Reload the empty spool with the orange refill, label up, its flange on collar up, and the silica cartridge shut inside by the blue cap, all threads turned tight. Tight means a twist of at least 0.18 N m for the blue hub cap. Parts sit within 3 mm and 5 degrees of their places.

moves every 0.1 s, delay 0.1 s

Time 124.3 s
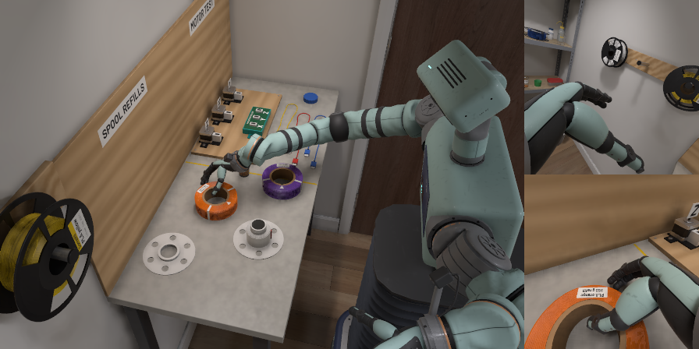C543 R459740491451573452448519583053t513506605i518572605m504572605e558712528 L526657330425541552559505581081t513510603i518411604m503411605e632682309

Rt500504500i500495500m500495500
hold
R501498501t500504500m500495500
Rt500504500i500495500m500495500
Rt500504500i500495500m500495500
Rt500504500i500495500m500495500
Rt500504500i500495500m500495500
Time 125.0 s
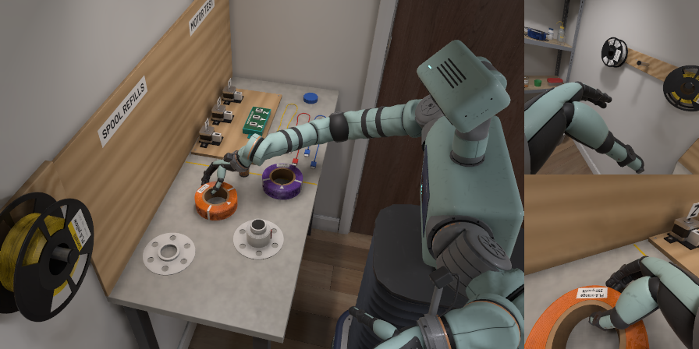C543 R459740491451573452448519583039t513512605i518564605m504564605e558712528 L526657330425541552559505581081t513510603i518411604m503411605e632682309

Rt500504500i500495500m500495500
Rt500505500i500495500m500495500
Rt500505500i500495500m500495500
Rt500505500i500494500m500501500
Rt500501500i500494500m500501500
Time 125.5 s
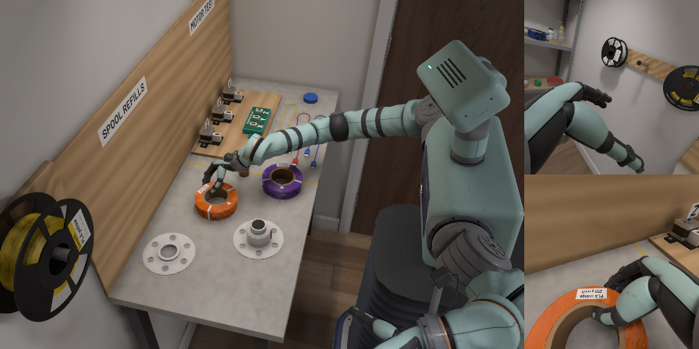C543 R459740491451573452448519583027t513518605i518557605m504558606e558712528 L526657330425541552559505581081t513510603i518411604m503411605e632682309

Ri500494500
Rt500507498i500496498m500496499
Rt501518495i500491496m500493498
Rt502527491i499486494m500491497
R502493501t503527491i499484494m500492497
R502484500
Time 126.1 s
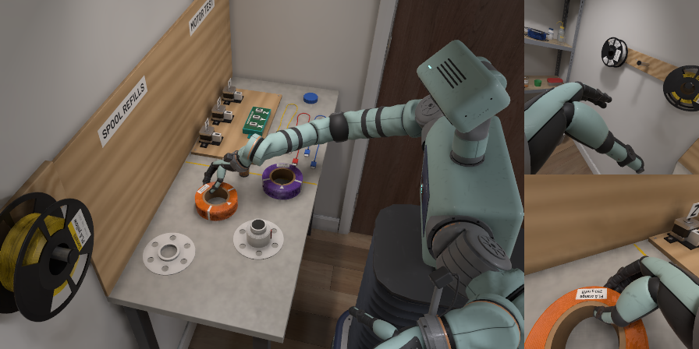C543 R459740491451573453448519583022t512520604i518554605m503557605e558712528 L526657330425541552559505581081t513510603i518411604m503411605e632682309

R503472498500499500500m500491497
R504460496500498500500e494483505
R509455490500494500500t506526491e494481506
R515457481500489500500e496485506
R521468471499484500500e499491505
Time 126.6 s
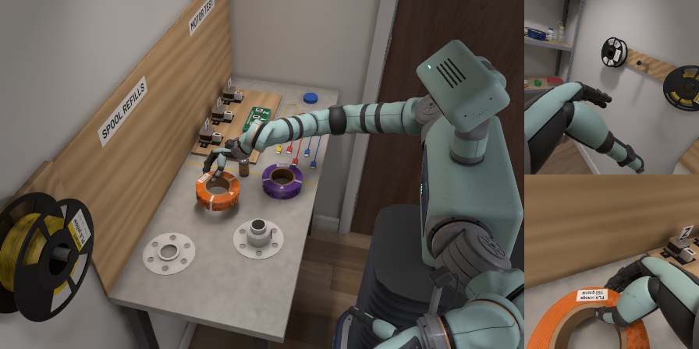C543 R461723488454573450443518580022t510520604i517553605m503557605e556704531 L526657330425541552559505581081t513510603i518411604m503411605e632682309

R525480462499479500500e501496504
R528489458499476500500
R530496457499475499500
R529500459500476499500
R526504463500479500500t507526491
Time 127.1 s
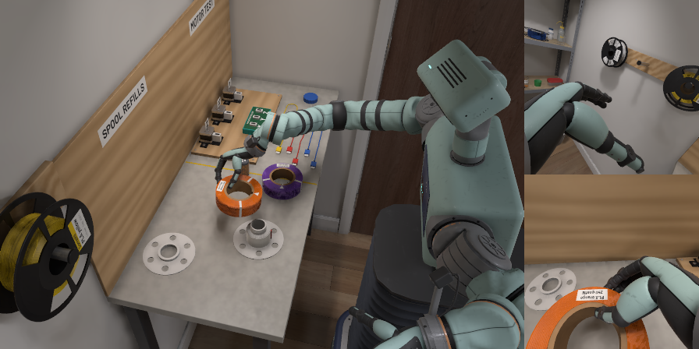C543 R476716466478573436416519551022t511520604i517553605m503557605e556705531 L526657330425541552559505581081t513510603i518411604m503411605e632682309

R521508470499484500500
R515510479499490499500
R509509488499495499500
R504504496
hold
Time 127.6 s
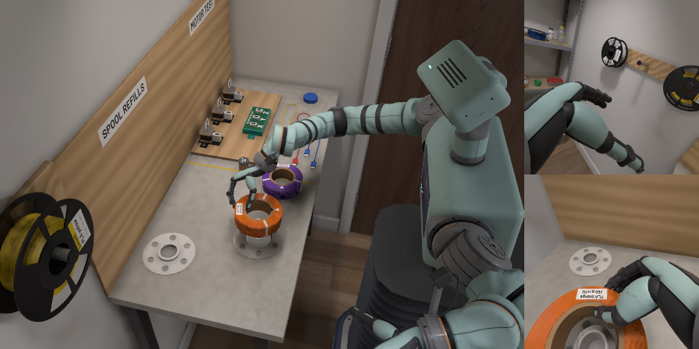C543 R484721453491573432407519532022t512520604i517553605m503557605e557708529 L526657330425541552559505581081t513510603i518411604m503411605e632681309

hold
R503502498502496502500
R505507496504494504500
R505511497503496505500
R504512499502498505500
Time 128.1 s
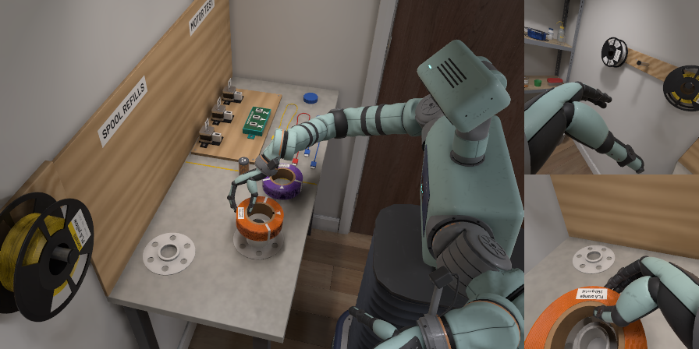C543 R485724452492575435405514528022t513520604i517553605m503557605e558711529 L526657330425541552559505581081t513510603i518411604m503411605e632681309

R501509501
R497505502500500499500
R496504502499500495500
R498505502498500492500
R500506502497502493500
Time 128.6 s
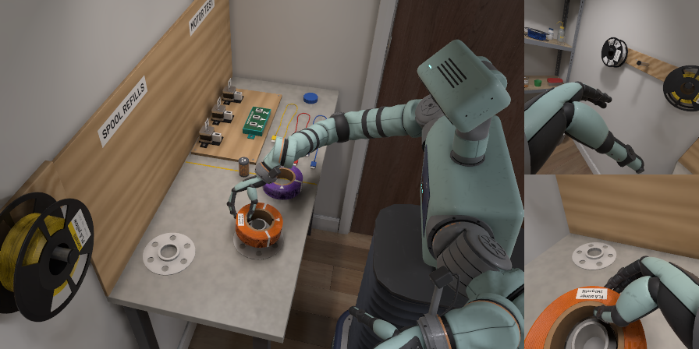C543 R484729452494576435405515527022t513520604i517553605m503557605e558712528 L526657330425541552559505581081t513510603i518411604m503411605e632681309

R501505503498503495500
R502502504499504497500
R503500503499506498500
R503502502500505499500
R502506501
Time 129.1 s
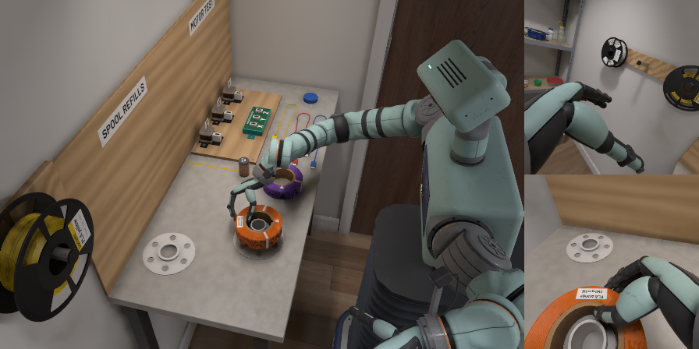C543 R484732453494574433408522533022t513520604i517553605m503557605e559713528 L526657330425541552559505581081t513510603i518411604m503411605e632681309

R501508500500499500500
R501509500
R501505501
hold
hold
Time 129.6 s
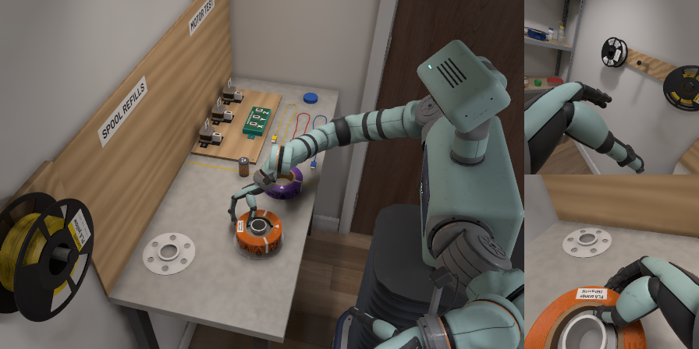C543 R484736453494575434408522533022t513520604i517553605m503556605e560715527 L526657330425541552559505581081t513510603i518411604m503411605e632681309

hold
R501499500500499500500t502514497i500492498m501496499
Rt499500500i500499500m500499500
Rt500499500i500501500m500501500
Rt500499500i500502500m499502500
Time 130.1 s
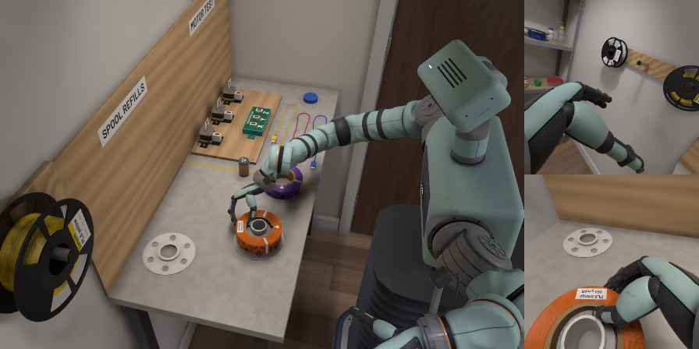C543 R484736453494575434408522532025t513517605i518554605m503557605e560715527 L526657330425541552559505581081t513510603i518411604m503411605e632681309

Rt500499500i500502500m500503500
Rt500498500i500503500m500503500
Rt500496500i500506500m500504500
Ri500506500m500503500
R501498501t499497499
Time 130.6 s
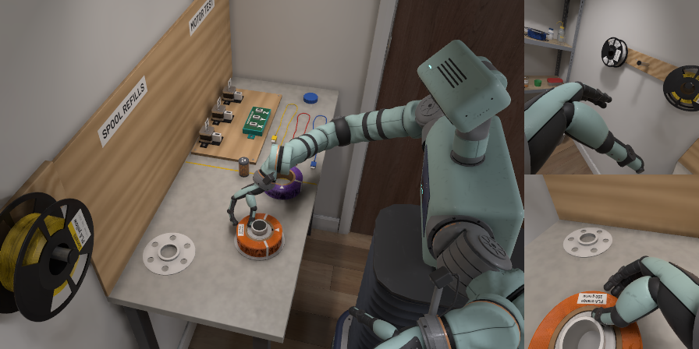C543 R484736453495575434408522532033t513516605i518560605m503562605e560715527 L526657330425541552559505581081t513510603i518411604m503411605e632681309

Rm501501500
R501498501t499499499i500501500
R500498501t499500500
hold
R499498501t500501501
R499496502
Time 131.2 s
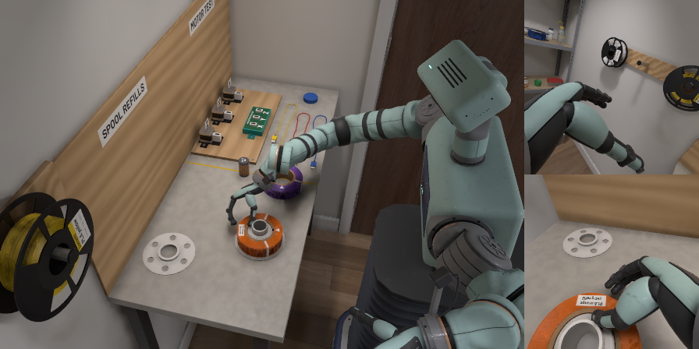C543 R484736453494575434408522532035t512515604i518562605m504563605e559715527 L526657330425541552559505581081t513510603i518411604m503411605e632681309

R500493502
R501485503
R501474504
R502467510500501501500
R503466520500503501500
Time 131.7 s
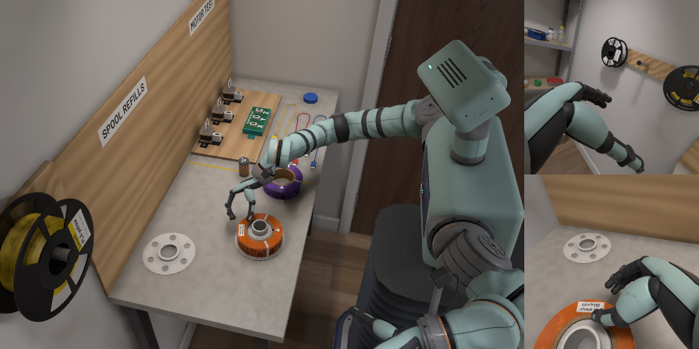C543 R483728455494575434408522533034t512515605i518562605m504563605e558710529 L526657330425541552559505581081t513510603i518411604m503411605e632681309

R505470530500506502500
R506478539500508503500
R506483544500509504500
R506485545500510504500
R507486544500510504500
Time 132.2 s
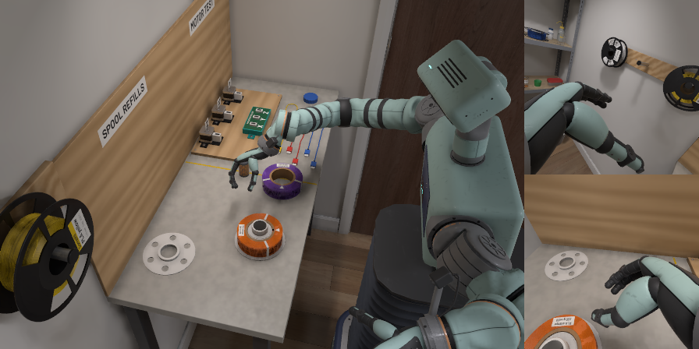C543 R485715474481574435412517545034t512515605i518562605m504563605e566705543 L526657330425541552559505581081t513510603i518411604m503411605e632682309

R507486544501509504500
R506486544501509503500
R506486544501510503500
R506486544501510504500
R506486545501510504500
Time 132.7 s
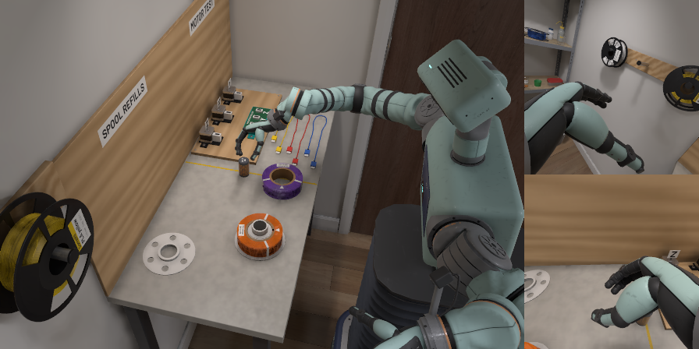C543 R488708498464573441421510561034t512515605i518562605m504563605e578700554 L526657330425541552559505581081t513510603i518411604m503411605e632681309

R506485544502510503500
R506485544502510503500
R506486543502510504500
R506486542502509504500
R505488536502508503500
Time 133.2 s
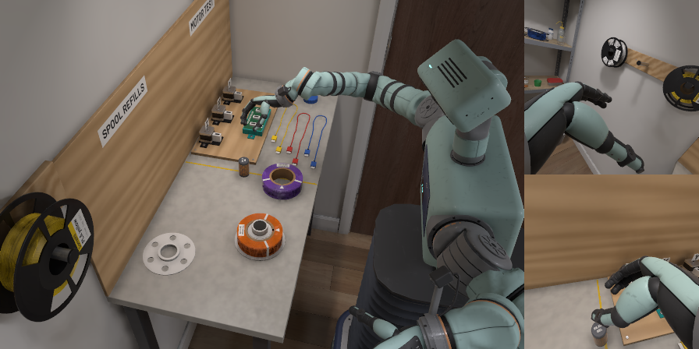C543 R490701523449571451433503574034t512515605i518562605m504563605e590694562 L526657330425541552559505581081t513510603i518411604m503411605e632681309

R504491527501506502500
R503494516501504501500
R502497506
R501498501
hold
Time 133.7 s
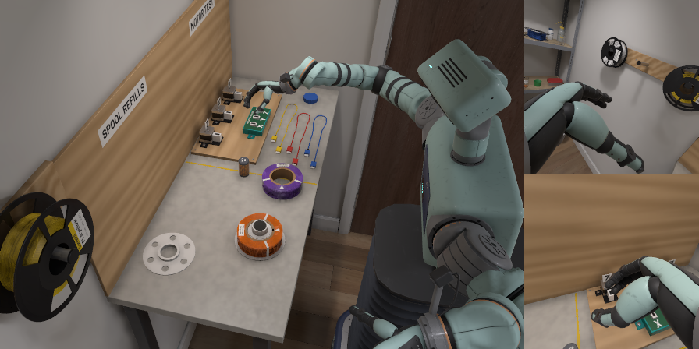C543 R491698533444571457439500579034t512515605i518562605m504563605e594692563 L526657330425541552559505581081t513510603i518411604m503411605e632681309

hold
hold
hold
R501499499
hold
R501499499
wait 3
L500499498501500500500
L498501495502500501500
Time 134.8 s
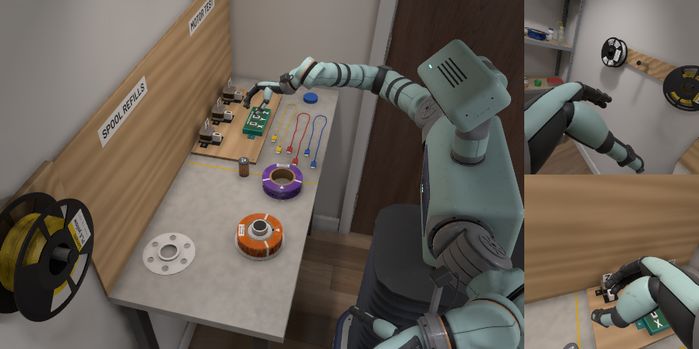C543 R491698533444571457439500579034t512515605i518562605m504563605e593693563 L526657330425541552559505581081t513510603i518411604m503411605e632681309

L495505490505500502500e493513499
L491509485508500502500e488520498
L486514482510500502500e484526497
Re499499499 L480519480511500502500e479531497
L474526481513501501500e474534498
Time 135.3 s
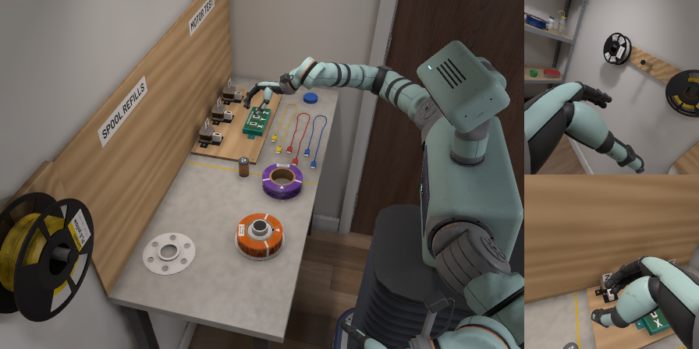C543 R491698533444571457439500579034t512515605i518562605m504563605e593692563 L520662324424531557559496580081t513510603i518411604m503411605e625694307

L467534485514502500500e467539500
L459541492514503499500e462539502
L450547503513505498500e455539505
L443552516512507497500e448538509
L438553532510510496500e442534513
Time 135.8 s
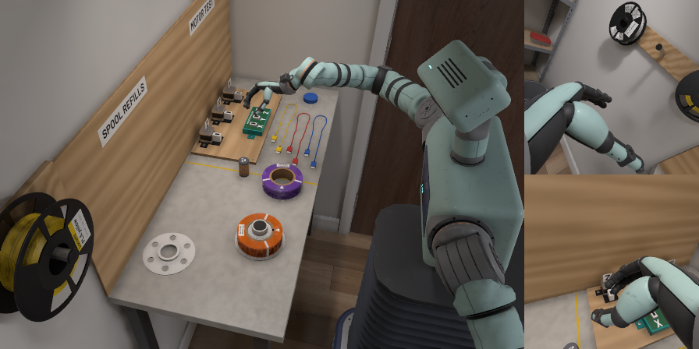C543 R491698533444571457439500579034t512515605i518562605m504563605e593693563 L497684320429515569565475572081t513510603i518411604m503411605e602715309

L435552550507512495500e437528517
L435549567504514494500e434522521
L439543580499516495500e432514525
L445536590495517496500e432507528
L453529595491518497500e434498530
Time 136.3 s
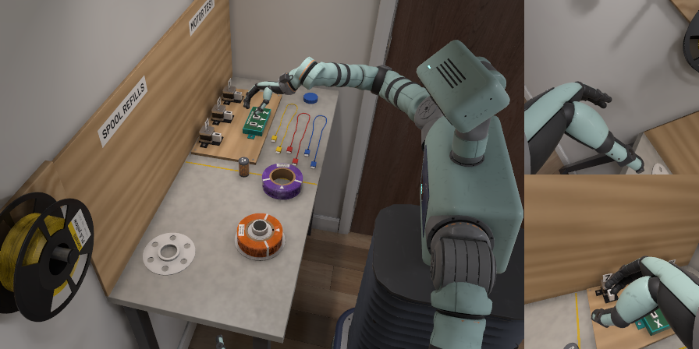C543 R491698533444571457439500579034t512515605i518562605m504563605e594692563 L463711355452515586579464550081t513510603i518411604m503411605e567726322

L461524596487518499500e437491532
L470518591484517501500e442485532
L478513582482515503500e448480532
L483508571481514504500e454476531
L486505560480513506500e460474529
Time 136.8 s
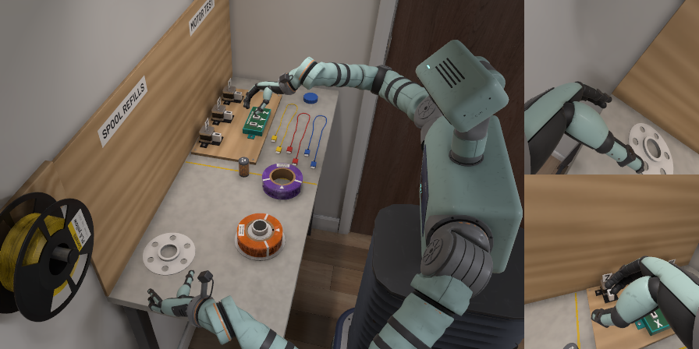C543 R491698533444571457439500579034t512515605i518562605m504563605e594692563 L445724403480539590592475531081t513510603i518411604m503411605e537717338

L489503548481511507500e466475526
L490501536483508507500e473476522
L492498527485506507500e479478519
L494497519488505506500e484481516
L495497512491504504500e489486513
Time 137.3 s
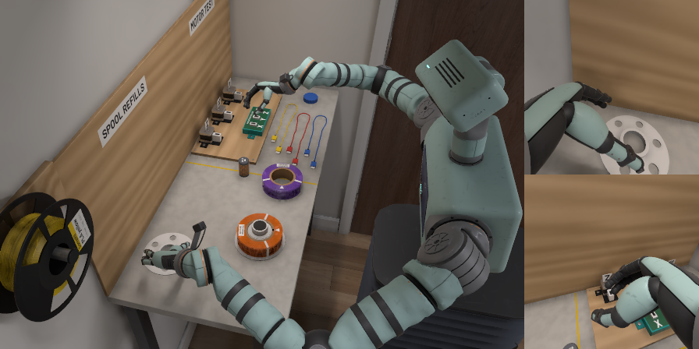C543 R491698533444571457439500579034t512515605i518562605m504563605e594692563 L439726425488564576598495520081t513510603i518411604m503411605e524705349

L497497506494502503500e493491509
hold
L501498500
L501498500500500500500
hold
hold
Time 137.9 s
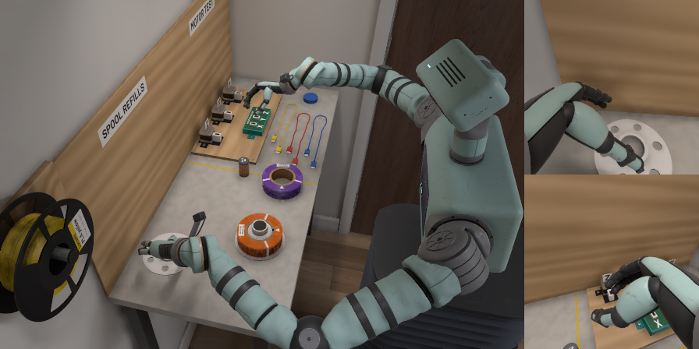C543 R491698533444571457439500579034t512515605i518562605m504563605e594692563 L437726427488569571599500517081t513510603i518411604m503411605e522703351

hold
L502498499
L503497498
hold
hold
L501498500
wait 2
Li499500500m500506500
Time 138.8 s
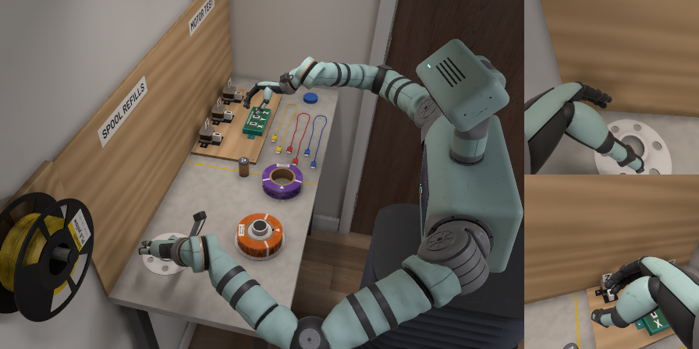C543 R491698533444571457439500579034t512515605i518562605m504563605e594692563 L438726427488569571598500517081t513510603i518411604m503411605e522703351

Li498500500m500528495
Li496500500m501547477
Li496500500m502544463
Lm503526466
hold
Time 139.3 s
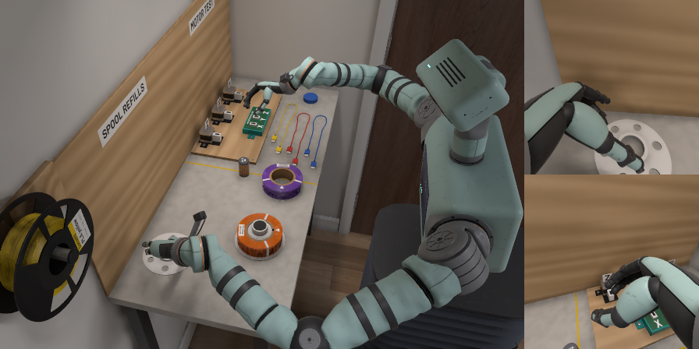C543 R491698533444571457439500579034t512515605i518562605m504563605e594692563 L438726427488569571599500517062t513510603i513412604m505461573e522703351

Lm500502493
Lm500501495
L501500500m500500496
L500507505
L499515510
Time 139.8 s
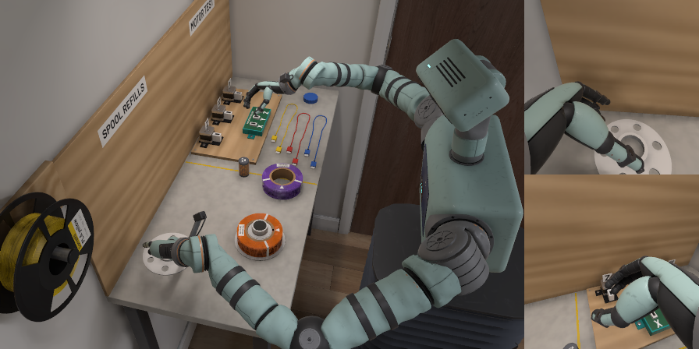C543 R491698533444571457439500579034t512515605i518562605m504563605e594692563 L437727428488569571599500517060t513511603i513412604m505463563e522703352

L499523514
L499528516
L499527513
L500524508500500500500
L501518503
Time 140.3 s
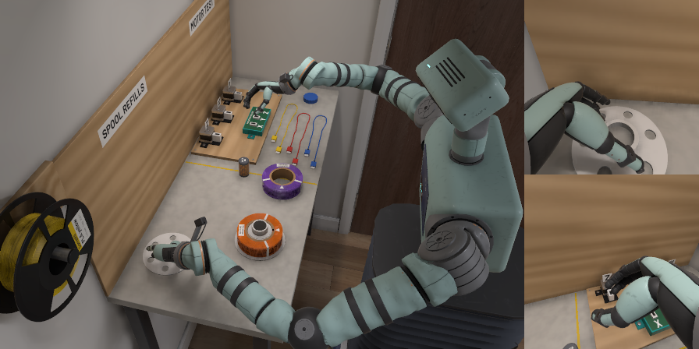C543 R491698533444571457439500579034t512515605i518562605m504563605e594692563 L436742435488569571599500517060t513511603i513412604m505463563e522710360

L501512500
R501498499 L501505499
L501500499
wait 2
Lt500495501i500505501
hold
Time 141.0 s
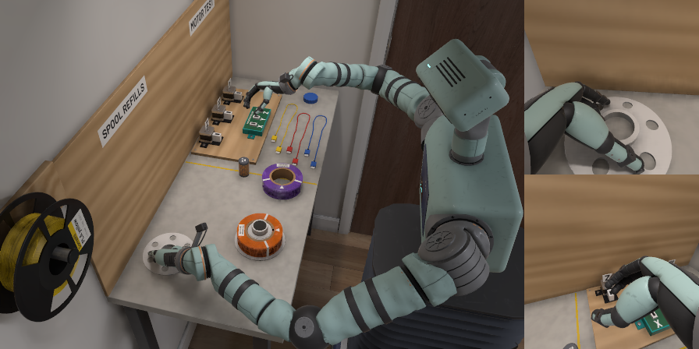C543 R491698533444571457439500579034t512515605i518562605m504563605e594692563 L436745435488569571599500517059t513510603i513414605m505463563e523711362

Lt500495501i500505501
Lt500493500i500502499
Li500499499
Lt500495500i500498498
Lt500495500
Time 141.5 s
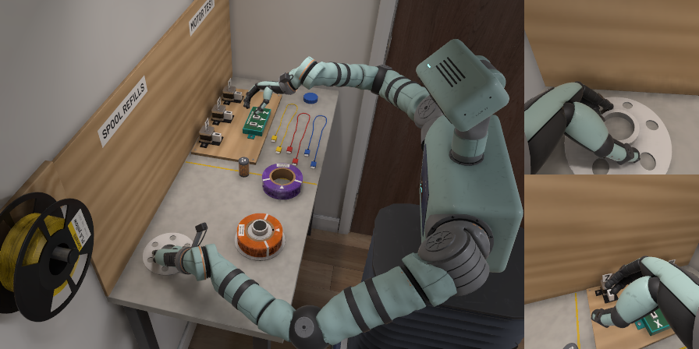C543 R491698533444571457439500579034t512515605i518562605m504563605e594692563 L436745435488569571599500517045t513500604i513422607m505463563e523711361

Lt500494500
Li500502499
Lt500495500i500505500
Lt500495500i500506500
Li500506500
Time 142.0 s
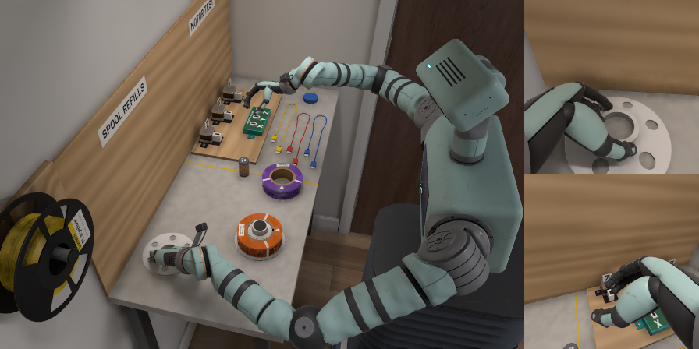C543 R491698533444571457439500579034t512515605i518562605m504563605e594692563 L436745435488569571599500517037t513493604i513425605m505463563e523711361

Li500506500
Lt500499500i500504500
Lt500494500i500508500m500500498
Lt500489500i500511500m500500497
L502494500
L503485500t501487499i501512500m500500497
L506473500500501500500m500500497
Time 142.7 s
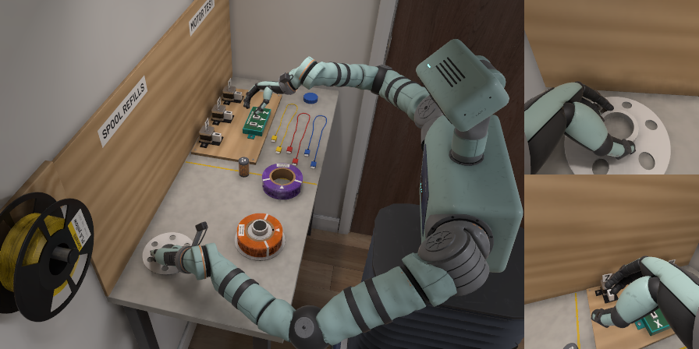C543 R491698533444571457439500579034t512515605i518562605m504563605e594692563 L436743436488569571599500517034t512492605i513428605m505463559e523711361

L511461501500502500500
L520459503500503500500i500512499m500500497
L533465505500506500500t500490499i500510498e501489480
L541475507500508500500t499502501i499500500m500500505e504493479
L529489504t499500501i499502501e503498488
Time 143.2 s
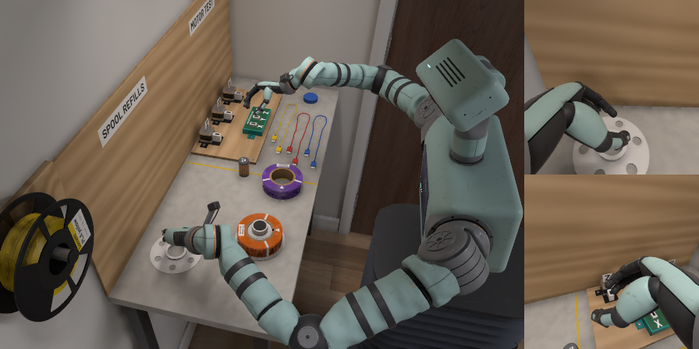C543 R491698533444571457439500579034t512515605i518562605m504563605e594692563 L450725438493570571600501509012t513478604i513443604m505463557e523705351

L512497501t499499501i499501501m500500506
hold
Lt500495500i500505500
Lt500495500i500505500
Lt500495500i500505500
